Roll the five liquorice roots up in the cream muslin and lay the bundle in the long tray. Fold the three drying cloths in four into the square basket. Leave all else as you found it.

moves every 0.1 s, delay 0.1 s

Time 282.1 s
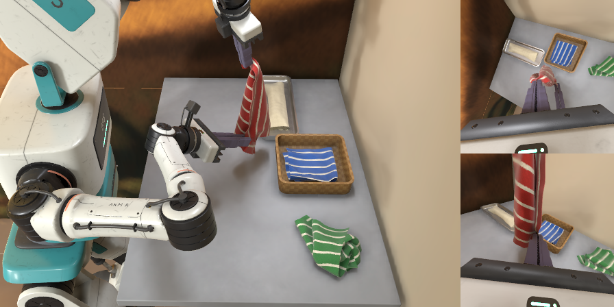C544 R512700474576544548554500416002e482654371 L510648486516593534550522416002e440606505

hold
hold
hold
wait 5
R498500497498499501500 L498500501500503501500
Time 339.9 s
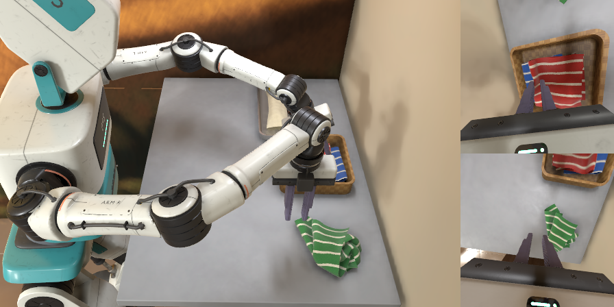C544 R538706414500600500600500499027e480648368 L569725481545589500411545501016e473659517

L507500500500500497500
L508500500
L508500500500500498500
L507501499500500498500
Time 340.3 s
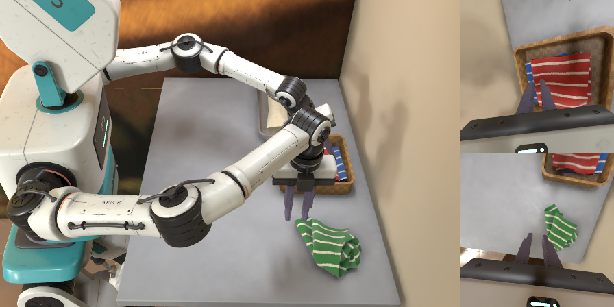C544 R538706414500600500600500499027e480648368 L572725481549587500413549501016e473660516

L507501500500500498500
L505500500
L503500500500500499500
L501498499
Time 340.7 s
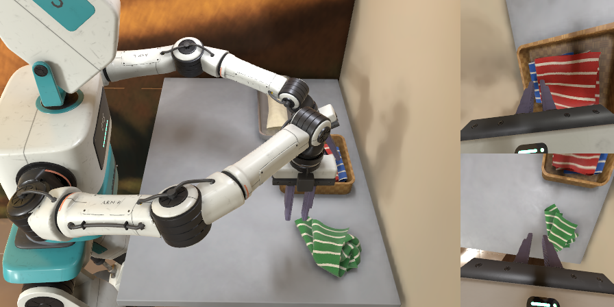C544 R538706414500600500600500499027e480648368 L575725481551586500414551501016e473661514

L499494500
L496489500
L495487500500500501500
L495484500500500502500
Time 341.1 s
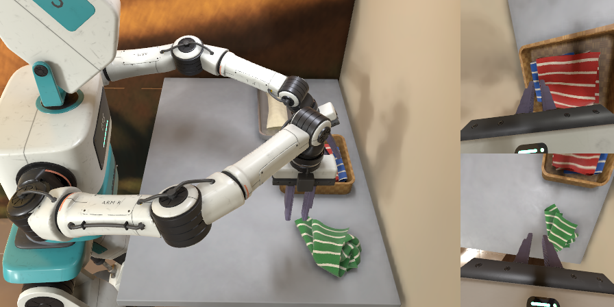C544 R538706414500600500600500499027e480648368 L574723481552586500414552501016e473660515

L494483500
L493483500500500501500
L493483501500500501500
L495486500500500501500
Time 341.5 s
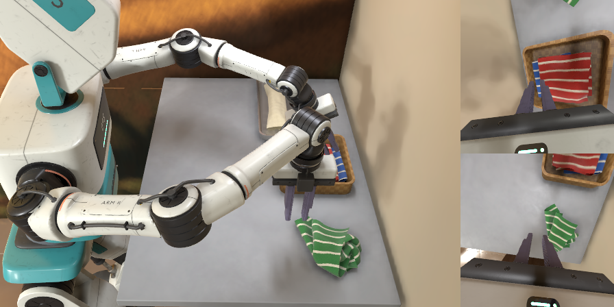C544 R538706414500600500600500499027e480648368 L571715481550587500413550501016e472654517

L497489500500500501500
L498495500
L499498500
hold
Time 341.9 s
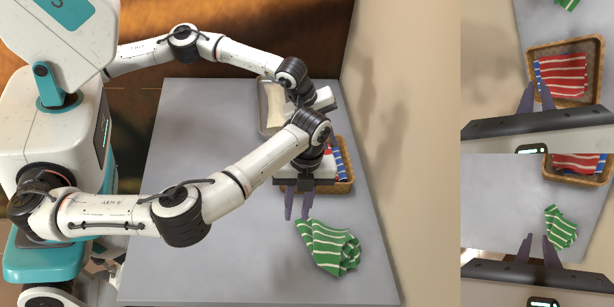C544 R538706414500600500600500499027e480648368 L570711481549587500413549501016e471653518

hold
R501501501 L494497503498501501500
L488494507496502502503
R501501503 L484491510495503503500
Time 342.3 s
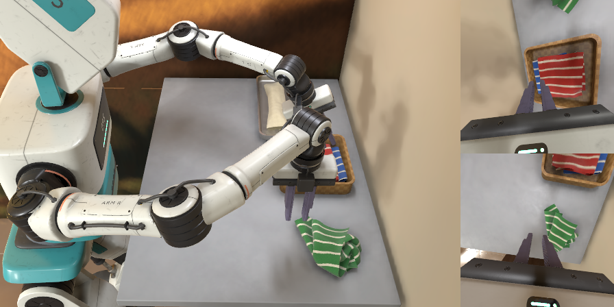C544 R538706414500600500600500499027e480648368 L568710482548588497412548501016e471652520

R502502503 L482491509494503503504
R502503503 L481490509494503503500
R502503503 L480490511494503504500
R502502503 L479490511493503504500
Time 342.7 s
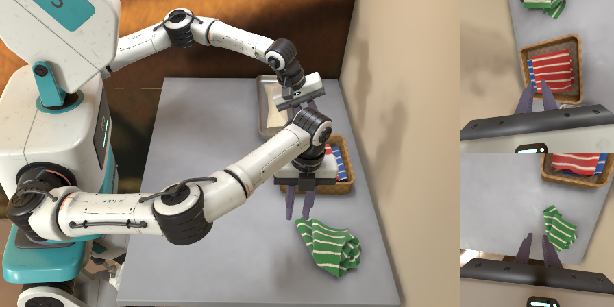C544 R539707415500600500600500499027e480648369 L560706486544589488410545501020e467649532

R502503504 L479491511492504504500
R502504505 L478491510492504505500e487498524
R503504505 L478493510492503505504
R504505506 L478494510492503504500
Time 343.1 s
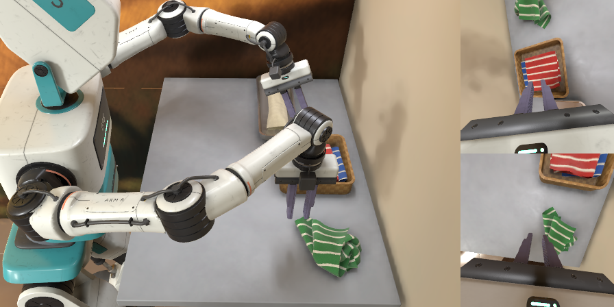C544 R540709417500600500600500499027e481649371 L551701491538589475408539501020e462648544

R504507508 L476495510492503505505
R505508509 L474495510491504506500
R505509510 L473495509491503506500
R506509511 L472496509491503507500
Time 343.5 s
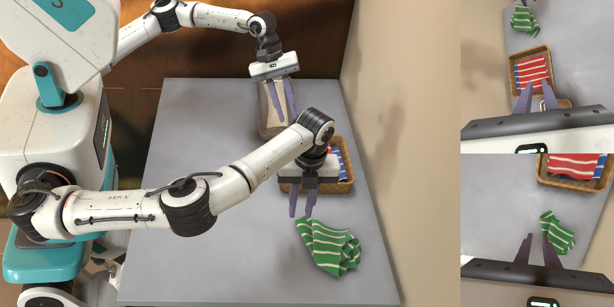C544 R542712420499600500600501499027e482651375 L540699496530588462405532501025e455650555

R506509511 L471495509491503507500
R506510511 L470496510492503507500
R506511512 L470496510492502507504
R506511512 L470496510491502507500
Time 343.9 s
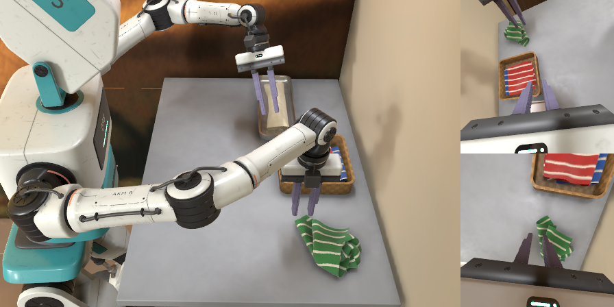C544 R545716425500600500600500499027e484653381 L527697500520585450403523501025e448654564

R506511512 L470496509492502508505
R506510512 L471497508492501508500
R506509511 L473496508492501507500e482503513
R505509511 L474497509493501506500
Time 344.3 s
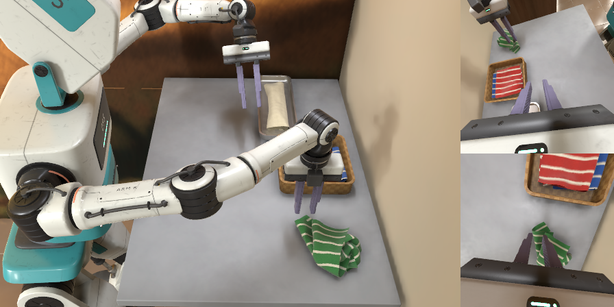C544 R547721430499600500600501499027e485656389 L514695504510579440401512500030e440657571

R505509510 L475497508494501506503
R505508509 L477498506494501506500
R505507508 L480498506495501505500
R504506507 L484497505496500504500
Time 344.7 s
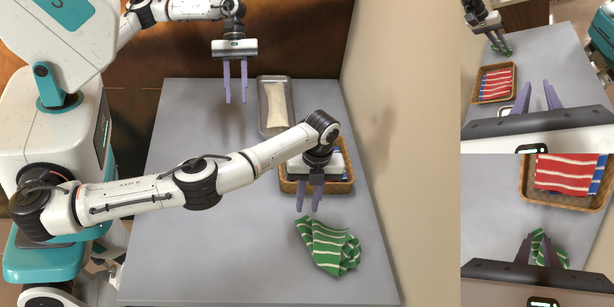C544 R549724435499600500600501499027e485659397 L504694507503574432400504501033e433659576

R503505506 L486497504496500503500
L492499503
L498500501499501501500
hold
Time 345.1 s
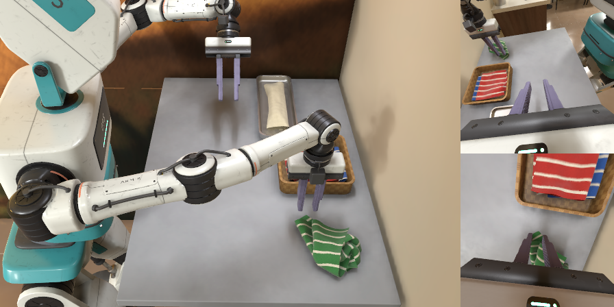C544 R550726437500600500600500499027e484661402 L499693509500571429400501501033e429661578

hold
R500504500500500499497
R500509499
R500513498
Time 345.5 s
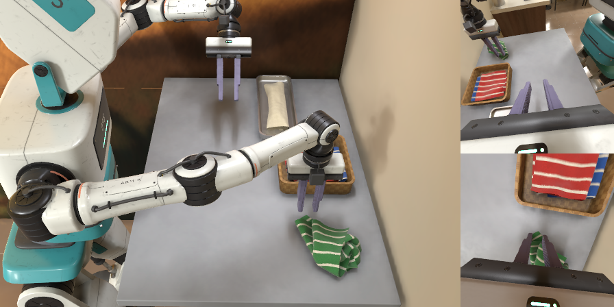C544 R550727437501600499600499499025e484661401 L499693509499571429400500501033e429661578

R501514498
R500512498
R500510498
R500507498
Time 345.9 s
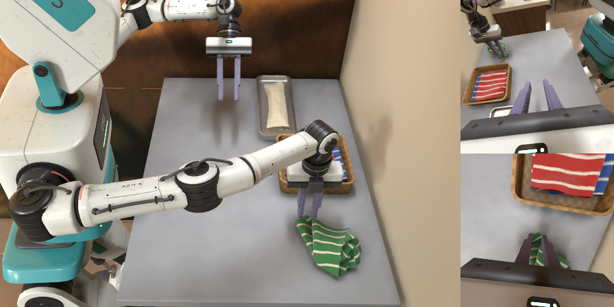C544 R551733435500600500600500499024e485664399 L499693509499571429400500501033e429661578

R500505498
R500504498
R500503498
R500503499
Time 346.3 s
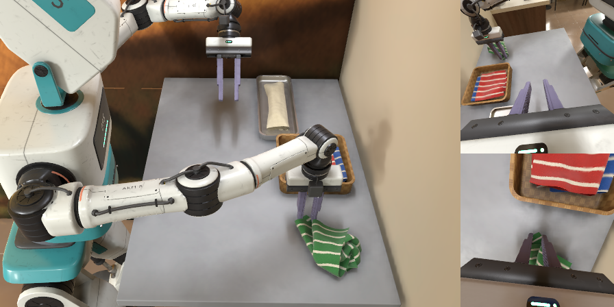C544 R550735435500600500600500499024e485665397 L499693509499571429400500501033e429661578

R500503500
hold
hold
hold
R500501500500500501495
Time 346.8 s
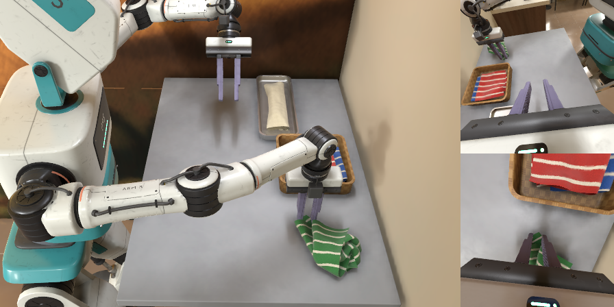C544 R550736435501600500600499499024e485665397 L499693509499571429400500501033e429661578

hold
hold
hold
hold
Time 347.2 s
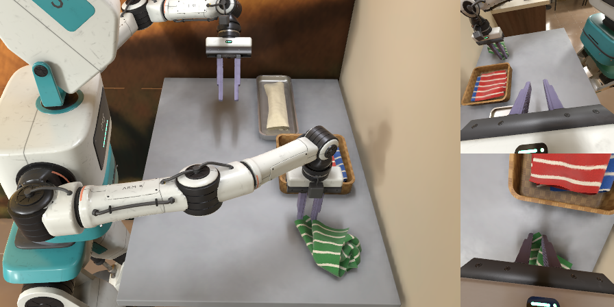C544 R550736435500600500600500499019e485666399 L499693509499571429400500501033e429661578

hold
R500501500500500500496
hold
hold
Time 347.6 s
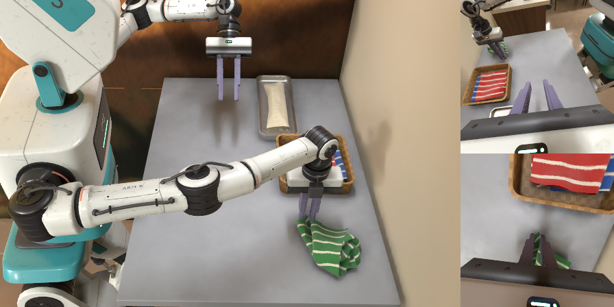C544 R551736435500600500600500499015e485666398 L499693509499571429400500501033e429661578

hold
R500501500500500500496
hold
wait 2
R500501500501500500497
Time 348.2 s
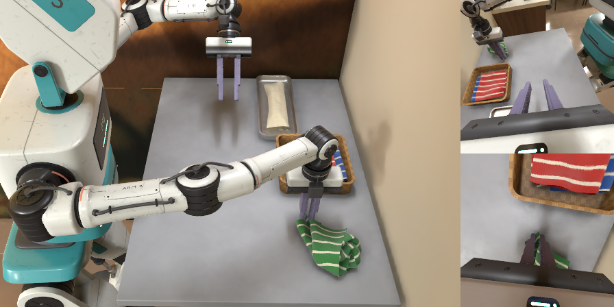C544 R551736435500600500600500499012e485666398 L499693509499571429400500501033e429661578

hold
hold
hold
R500501500500500500495
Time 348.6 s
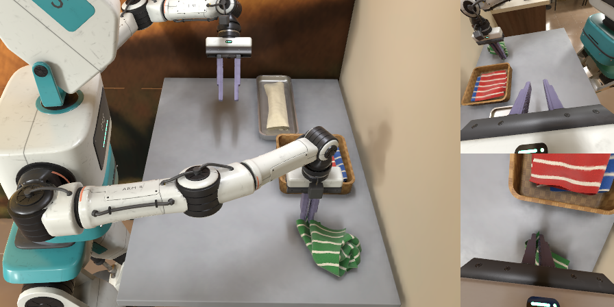C544 R550736435500600500600500499008e485666398 L499693509499571429400500501033e429661578

hold
hold
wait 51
R500500500500502500500
R499498500500503500500
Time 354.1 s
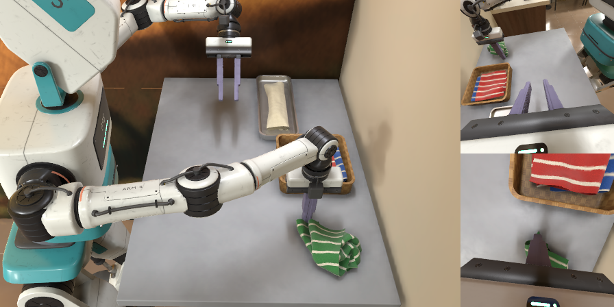C544 R550736435500600500600500499000e485666397 L499693509499571429400500501033e429661578

R499497501500503500500
R499496501500504500500
R499496502500507500500
R499496503500510500500
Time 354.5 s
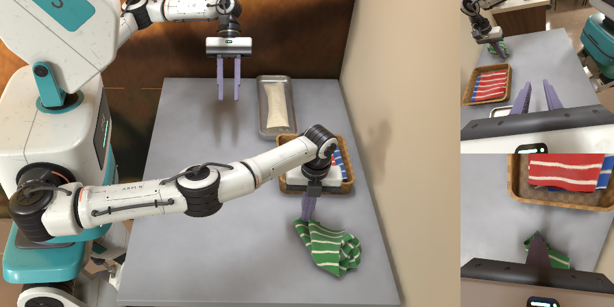C544 R550734435500600500600500491000e485665397 L499693509499571429400500501033e429661578

R499497505500512500500
R499497506500515500500
R498497506500518500500
R498498506500519500500
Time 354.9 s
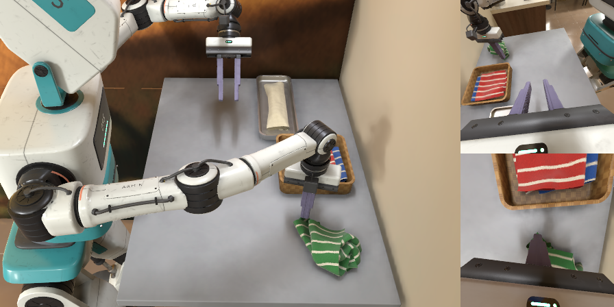C544 R550733437500600500596500472000e485664399 L499693509499571429400500501033e429661578

R499499505500518500500
R499499503500518500500
R499500501500517500500
R499500500500516500500
